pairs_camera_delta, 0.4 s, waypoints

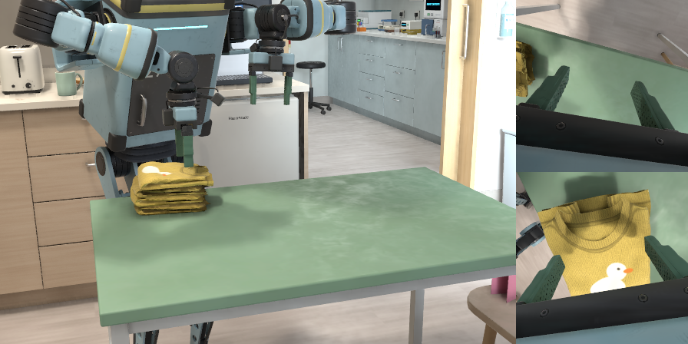R -172 -37 1501, 2 97 25, 27 24 -93, 103. L 32 -187 1673, -3 99 16, 96 -2 28, 80. Base. Camera 469, -2 -97 -26

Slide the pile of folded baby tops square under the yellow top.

R: position x=+53 y=-3 z=+14 rotation rx=-0.4 ry=+0.0 rz=-0.3 grip=+4 | L: position x=+0 y=+0 z=+0 | base forward=+0 left=+0 turn_left=+0.0
